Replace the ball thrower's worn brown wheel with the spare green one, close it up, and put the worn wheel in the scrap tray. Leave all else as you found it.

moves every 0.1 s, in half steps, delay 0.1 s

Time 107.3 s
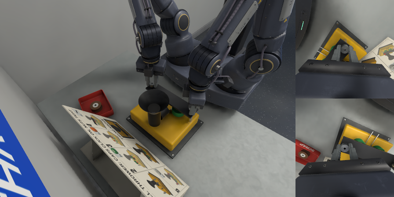C549 R497634384500600500595500470023e478529444 L534633348500600500482500402023e576516380

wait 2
R502500502500546500500 L504498501500546500500
R502500502500594500500 L504498501500592500500
R502500502500614500500 L504498501500612500500
R502500502500614500500 L504498501500614500500
R502500502500614500500 L504498501500616500500
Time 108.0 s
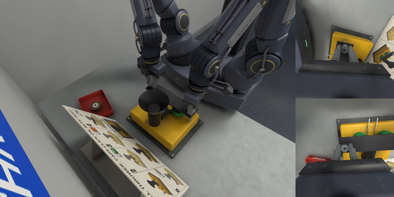C549 R497634384500600500567500425023e481527444 L534633348500600500435500424023e579516374

R502500502500614500500 L504498501500616500500
R502500502500614500500 L504498501500616500500
R502500502500612500500 L504498501500614500500
R502500502500612500500 L504498501500614500500
R502498502500614500500 L504498501500616500500
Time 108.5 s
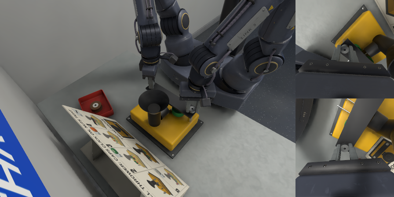C549 R497634384500600500469500405023e487523442 L534633348500600500402500519023e584516365

R502498502500614500500 L504498501500616500500
R502498502500612500500 L504498501500614500500
R502498502500614500500 L504498501500614500500
R502498502500612500500 L504498501500614500500
R502498502500612500500 L504498501500616500500
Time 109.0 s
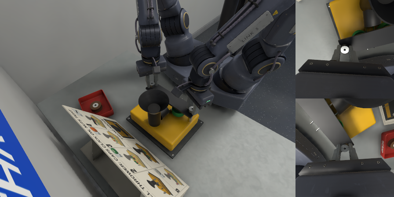C549 R497634384500600500402500480023e493521441 L534633348500600500467500594023e587517358

R502498502500612500500 L504498501500614500500
R502498502500614500500 L504498501500616500500
R502498502500612500500 L504498501500612500500
R502498502500616500500 L504498501500616500500
R502498502500614500500 L504498501500616500500
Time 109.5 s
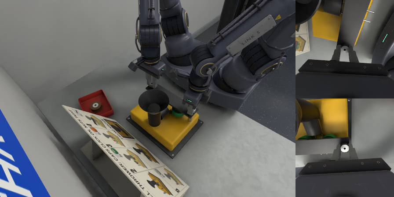C549 R497634384500600500433500574023e498519439 L534634348500600500565500576023e590519352

R502498502500614500500 L504498501500616500500
R502498502500610500500 L504498501500612500500e507504489
R502498502500612500500 L504498501500614500500
R502498502500612500500 L504498501500614500500
R502498502500612500500 L504498501500614500500
